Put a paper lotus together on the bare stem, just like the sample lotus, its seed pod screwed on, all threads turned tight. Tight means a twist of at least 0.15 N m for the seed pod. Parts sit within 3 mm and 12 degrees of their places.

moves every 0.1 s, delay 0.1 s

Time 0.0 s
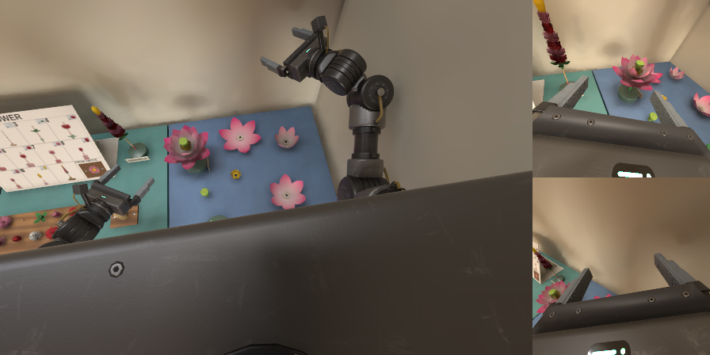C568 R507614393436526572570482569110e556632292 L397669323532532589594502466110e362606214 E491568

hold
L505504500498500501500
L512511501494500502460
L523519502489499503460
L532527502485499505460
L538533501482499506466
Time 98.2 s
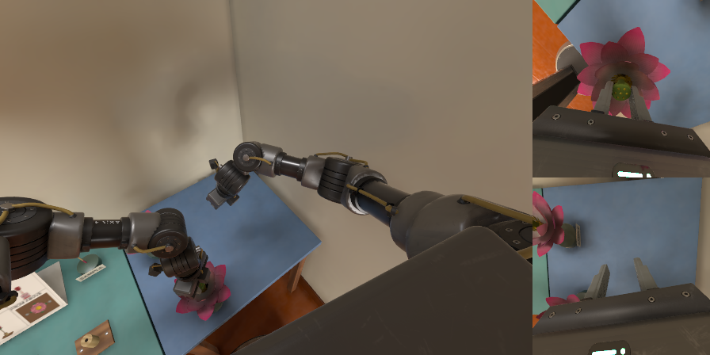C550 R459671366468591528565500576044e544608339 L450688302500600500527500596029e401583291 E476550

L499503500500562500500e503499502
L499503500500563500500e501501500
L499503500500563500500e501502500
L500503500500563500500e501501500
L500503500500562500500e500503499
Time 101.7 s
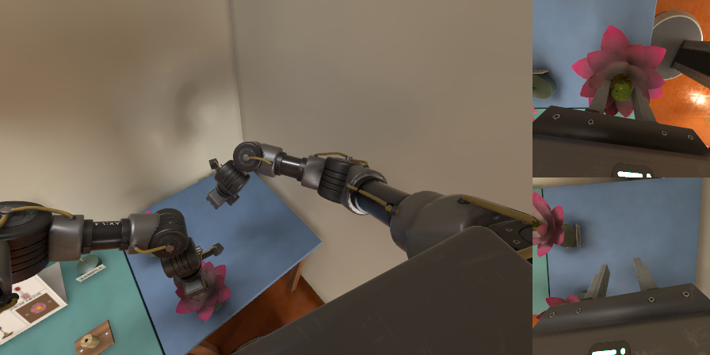C550 R459671366468591528565500576044e544608338 L450688302500600500550500413039e400586289 E476550

L500500499500442500500
L500500499500442500500
L500500500500442501500e498512493
L501500500500441501500
L500500500500442501500e499509494
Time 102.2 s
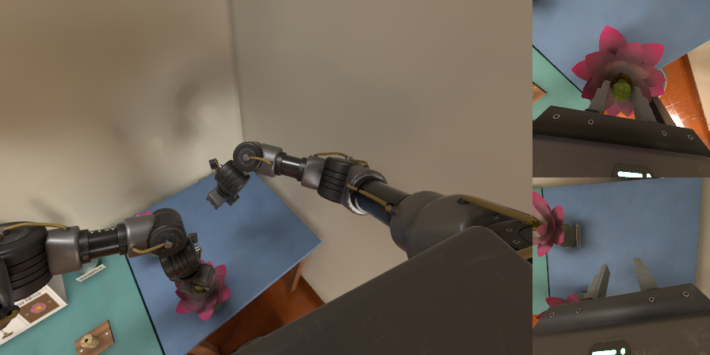C550 R459671366468591528565500576044e544608338 L450688302500600500600500493039e398593284 E476550

L500500499500442500500e499504497
L500500500501441500500
L500500500500442500500e500499501
L500500500500441500500
L500500501500442500500e501496503
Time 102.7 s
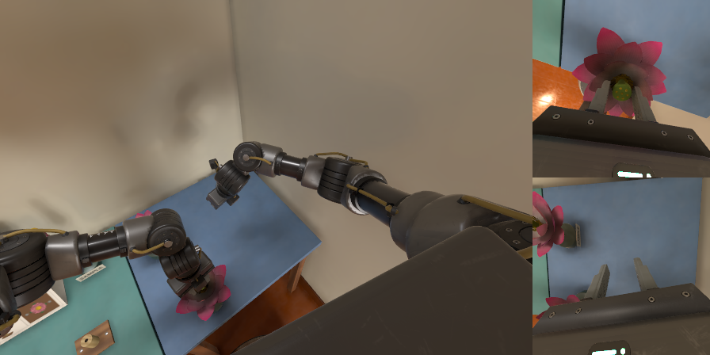C550 R459671366468591528565500576044e544608338 L450688302500600500562500578039e397596283 E476550

L500500499500442500500
L500499500500442500500e502496503
L500500499500442500500e501500500
L500500500500445500500e502495504
L500500500500463500500
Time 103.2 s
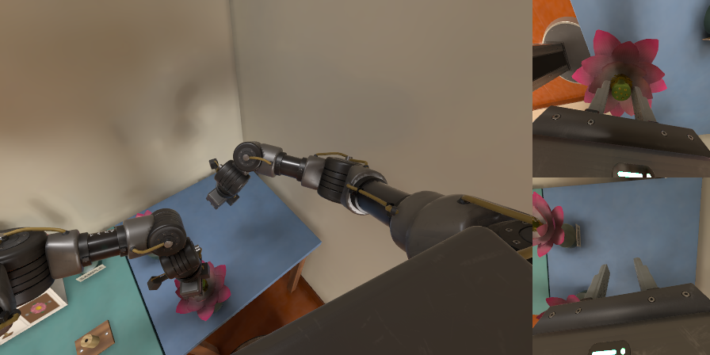C550 R459671366468591528565500576044e544608338 L450688302500600500470500595039e397595283 E476550

hold
L500500500500497500500
L500500499500500500461
hold
L500500500
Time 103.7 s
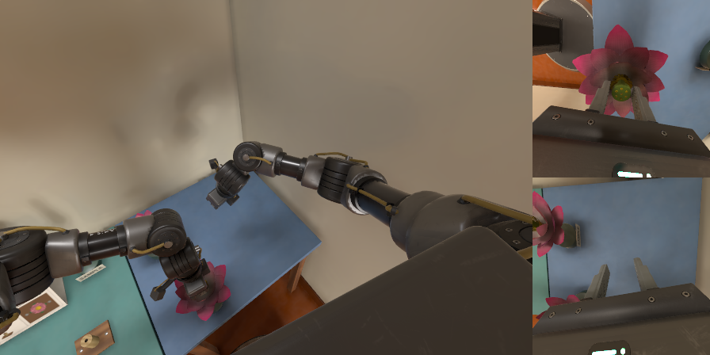C550 R459671366468591528565500576044e544608338 L450688302500600500449500586031e397595283 E476550

hold
hold
L500501500500504500500
L500502500500511500500
L501503500500528500500e503492506
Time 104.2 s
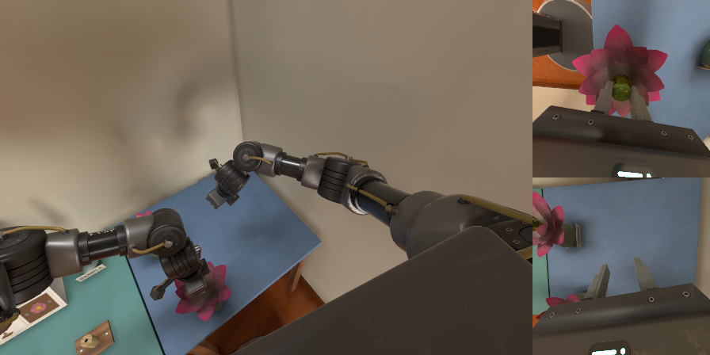C550 R459671366468591528565500576044e544608338 L450688302500600500452500588029e397595283 E476550

L501503500500544500500
L500503500500555500500
L501503500500558500500
L500503500500559500500
L500503499500559500500e508486510
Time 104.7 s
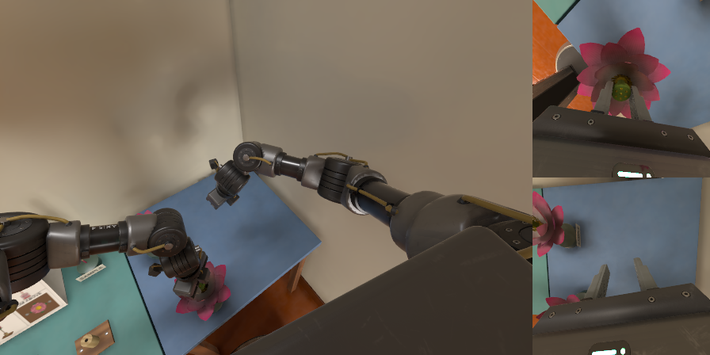C550 R459671366468591528565500576044e544608338 L450688302500600500527500596029e398589287 E476550

L500503499500559500500
L500503499500559500500
L500503499500559500500e510485510
L500503499500559500500e508490507
L500503499500559500500e506496504
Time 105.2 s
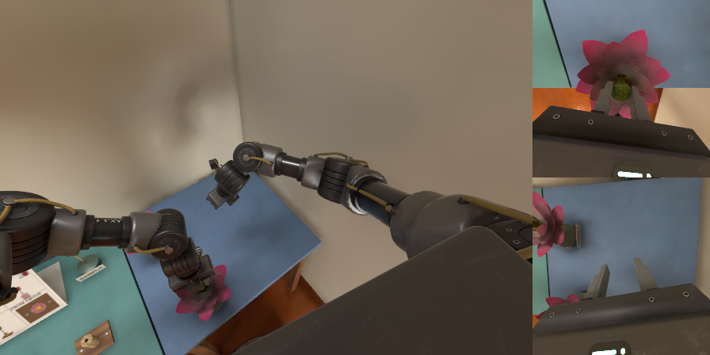C550 R459671366468591528565500576044e544608338 L450688302500600500595500532029e402582291 E476550

L500503499500559500500e502503500
L500503499500559500500e501502500
L500503499500559500500e500503499
L500503499500558500500e502502500
L500503499500559500500e502502500
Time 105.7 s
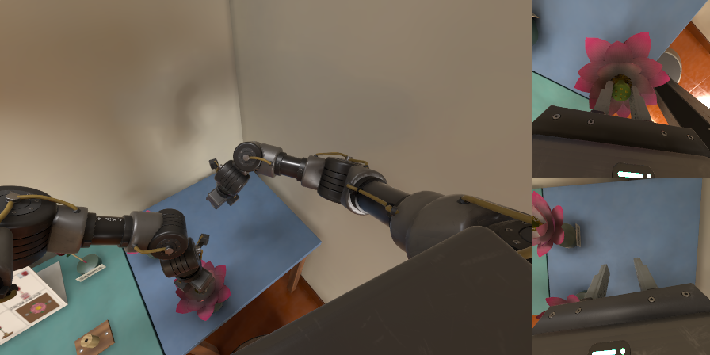C550 R459671366468591528565500576044e544608338 L450688302500600500580500440029e403580292 E476550

L499503499500559500500e501503499
L499503499500559500500e501502500
L499503499500559500500e500504499
L499503499500557500500
L499503500500545500500e504499502
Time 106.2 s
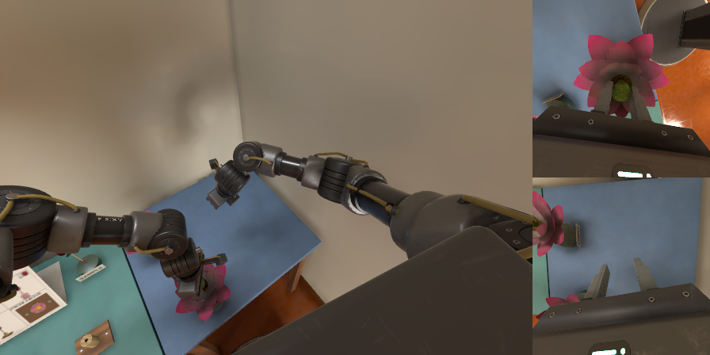C550 R459671366468591528565500576044e544608338 L450688302500600500496500400029e403580293 E476550

L499503500500533500500
L499503500500524500500
L499504500500522500500
L499504500500522501500
L500504500500521501500
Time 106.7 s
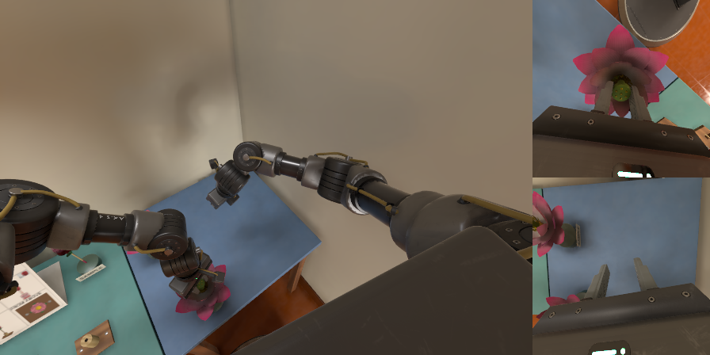C550 R459670366468591528565500576044e544608339 L450688302500600500449500414029e404578294 E476550

L500504499500515500500
hold
hold
hold
L500503499500501500510
hold
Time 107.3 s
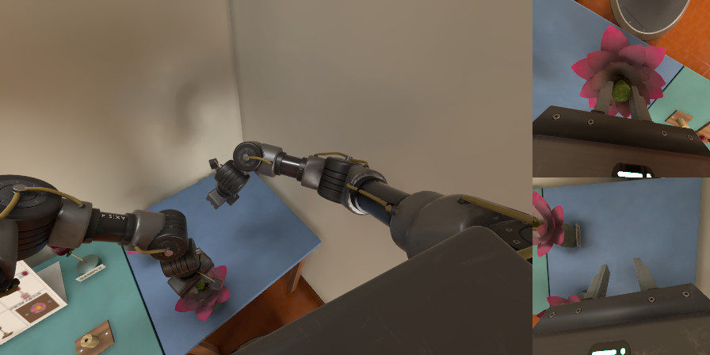C550 R459671366468591528565500576044e544608338 L450688302500600500436500423029e405577295 E476550

hold
hold
L500495500
L500487500
L500477499501499500500
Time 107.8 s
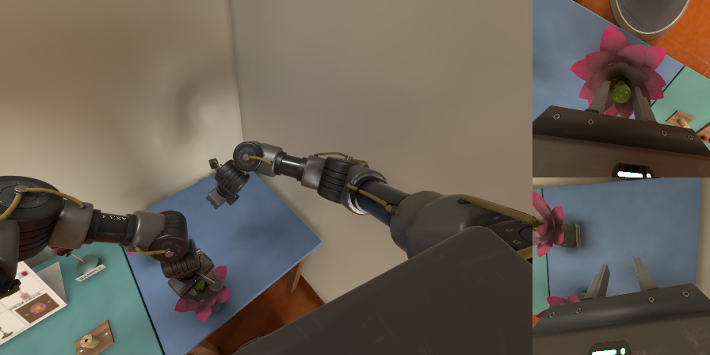C550 R459671366468591528565500576044e544607338 L450689302500600500436500423039e405577294 E476550

L500469498503497499500
L500467493506493498500
L498470486510490497500
L498476479512488497500e480495492
L496480475512487497500e480506489
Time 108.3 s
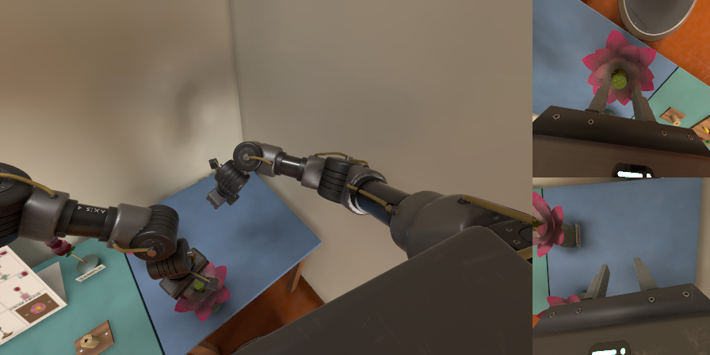C550 R459671366468591528565500576044e544608338 L450675299502600508442508419039e399568294 E476550

L497484476511488497500e486510491
L498488480509491498500
L499492487506494499500
hold
hold
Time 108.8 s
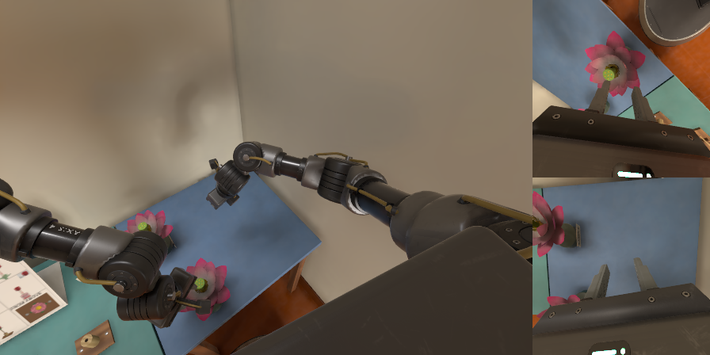C550 R459671366468591528565500576044e544608338 L448668290503597525457524413039e395570291 E476550

L500501499500500500500
hold
hold
L500500500
hold
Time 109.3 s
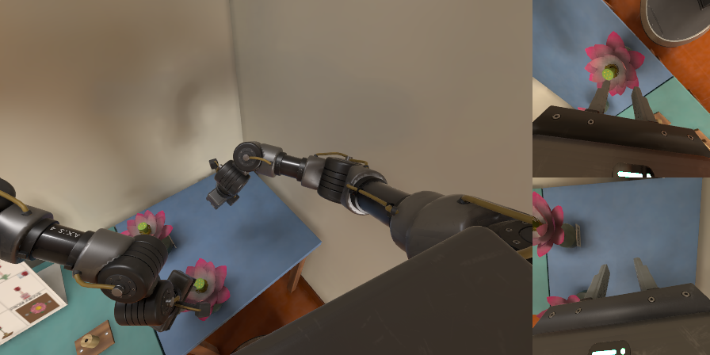C550 R459671366468591528565500576044e544608338 L448668289503597526458525413039e395570291 E476550

hold
hold
hold
hold
hold
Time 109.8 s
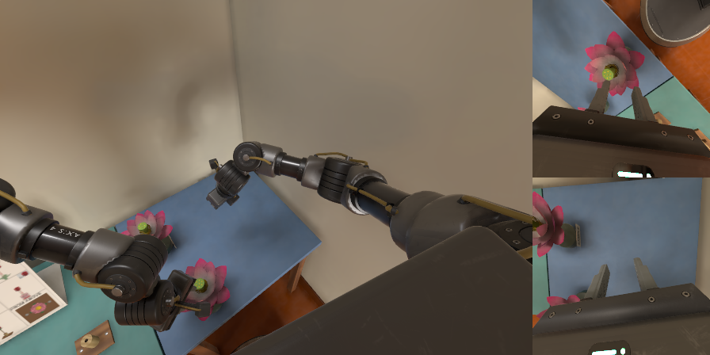C550 R459671366468591528565500576044e544608338 L448668289503597526458524413039e395570291 E476550

hold
hold
hold
hold
hold
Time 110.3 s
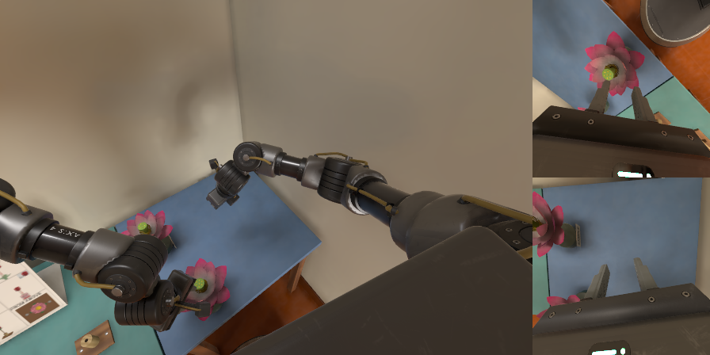C550 R459671366468591528565500576044e544608338 L448668289503597526458524413039e395570291 E476550

done
